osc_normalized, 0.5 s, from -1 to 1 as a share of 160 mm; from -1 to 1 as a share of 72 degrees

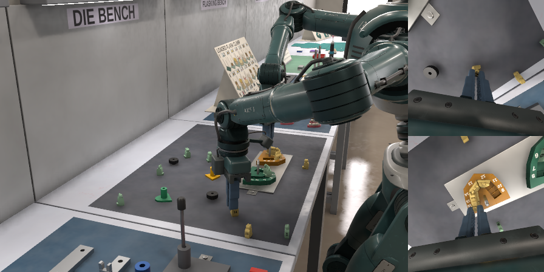R 359 -23 909, 0 1 -100, 25 97 0, 7. L 355 343 894, 0 0 -100, -56 83 0, 6. Base. Camera 100 1180 1355, 34 -88 -33, -93 -36 -1

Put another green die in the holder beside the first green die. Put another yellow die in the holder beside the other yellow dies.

[0.000, 0.002, -0.015, 0.000, 0.000, 0.000, 1.00, 0.000, 0.000, 0.000, 0.000, 0.000, 0.000, 1.00, 0.000, 0.000, 0.000]
